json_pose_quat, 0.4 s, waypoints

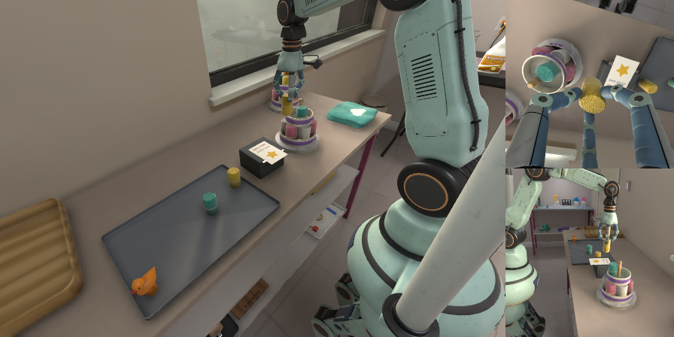R 487 -135 269, -1 1 -100, 29 96 0, 33, tips 0 -21 146, 23 13 146, -23 12 146. Base. Camera 9 504 595, 56 -52 -64, -71 -71 -5
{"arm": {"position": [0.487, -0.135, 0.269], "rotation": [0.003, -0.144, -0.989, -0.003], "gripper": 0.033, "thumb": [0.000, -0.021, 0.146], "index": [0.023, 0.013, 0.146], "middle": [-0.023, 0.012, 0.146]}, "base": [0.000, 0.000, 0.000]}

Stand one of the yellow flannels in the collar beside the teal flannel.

{"arm": {"position": [0.498, -0.273, 0.287], "rotation": [0.003, -0.145, -0.989, 0.000], "gripper": 0.019, "thumb": [0.000, -0.013, 0.143], "index": [0.014, 0.006, 0.142], "middle": [-0.014, 0.005, 0.142]}}
